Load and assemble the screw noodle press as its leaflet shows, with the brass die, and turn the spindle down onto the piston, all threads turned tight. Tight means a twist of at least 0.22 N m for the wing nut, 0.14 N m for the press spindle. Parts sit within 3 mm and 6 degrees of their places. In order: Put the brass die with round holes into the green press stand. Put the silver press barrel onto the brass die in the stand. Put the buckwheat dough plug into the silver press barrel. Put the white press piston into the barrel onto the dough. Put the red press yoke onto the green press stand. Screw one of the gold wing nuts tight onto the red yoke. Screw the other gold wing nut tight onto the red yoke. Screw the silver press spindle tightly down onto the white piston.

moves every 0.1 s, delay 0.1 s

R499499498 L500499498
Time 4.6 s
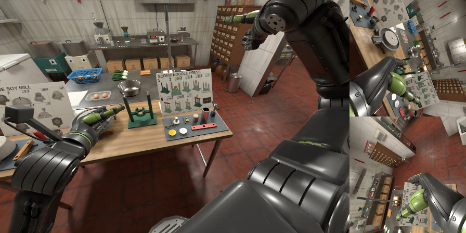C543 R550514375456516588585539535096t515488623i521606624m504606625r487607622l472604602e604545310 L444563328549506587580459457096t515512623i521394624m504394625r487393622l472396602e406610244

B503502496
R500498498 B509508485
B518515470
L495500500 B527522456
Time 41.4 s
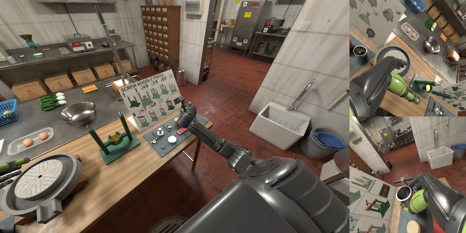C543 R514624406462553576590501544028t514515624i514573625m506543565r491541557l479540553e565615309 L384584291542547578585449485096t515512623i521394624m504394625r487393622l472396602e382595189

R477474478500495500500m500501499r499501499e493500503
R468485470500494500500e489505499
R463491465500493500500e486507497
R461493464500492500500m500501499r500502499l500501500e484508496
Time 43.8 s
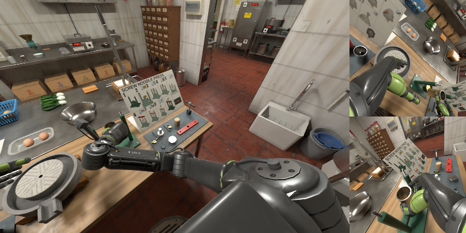C543 R421606348440553559570500572029t514515624i514573625m506545562r490543555l478542551e502608306 L384585291542547578585449485096t515512623i521394624m504394625r487393622l472396602e383596189

R497498503e492493502
Re497497501
R502498500
hold
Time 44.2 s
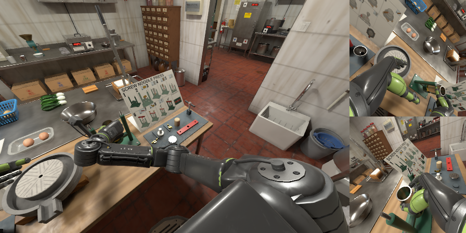C543 R419606350441553561572499570029t514515624i514573625m506545562r490543555l478542551e501606307 L384585291542547578585449485096t515512623i521394624m504394625r487393622l472396602e383595189

hold
hold
hold
R503498499
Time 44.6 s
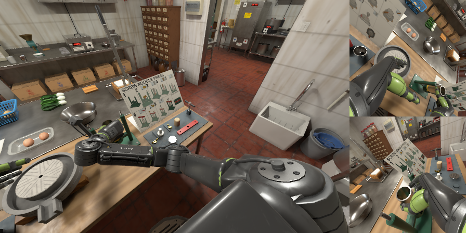C543 R419606350441553561571499570029t514515624i514573625m506545562r490543555l478542551e501606307 L384585291542547578585449485096t515512623i521394624m504394625r487393622l472396602e383596189

R503498500500501500500
hold
R501498499
hold
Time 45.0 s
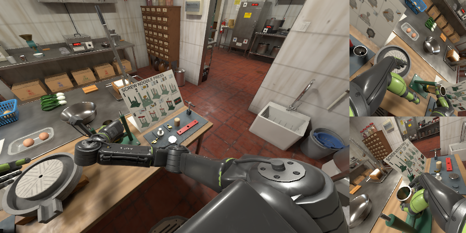C543 R420606350442554561572499569029t514515624i514573625m506545562r490543555l478542551e500606307 L384585291542547578585449485096t515512623i521394624m504394625r487393622l472396602e383596189

R502500499500500501500
R502502500e501499502
R502503501499500501500e501498504
R501503500e501498504
